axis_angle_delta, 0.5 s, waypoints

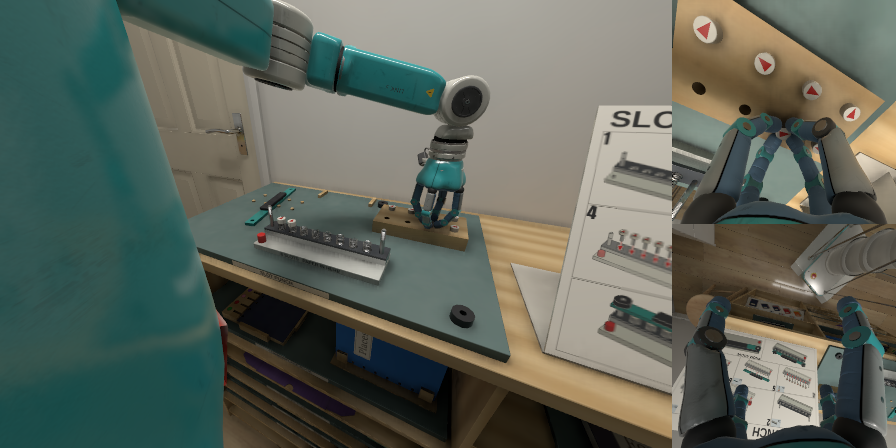R 384 -168 317, 0 0 -100, 0 100 0, 126, tips 0 -73 123, 72 0 123, 0 72 123, -72 0 123. L 523 297 56, 0 1 -100, 97 25 0, 11, tips 0 12 123, 12 0 122, 0 -13 123, -12 0 122. Base. Head 55 28. Camera 129 75 266, 51 72 -47, 82 -57 0

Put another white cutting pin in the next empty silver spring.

right position: -0.1 0.0 0.0; rotation: -0.61 -0.74 0.28 0.2
left position: -2.5 1.2 6.5; rotation: 0.00 -0.03 1.00 5.8; gripper: 0.0; thumb: 0.0 -0.6 -0.3; index: -0.8 0.0 -0.4; middle: 0.0 1.0 -0.5; ring: 0.8 0.0 -0.4
base: 0.0 0.0 0.0
head: -0.1 0.0
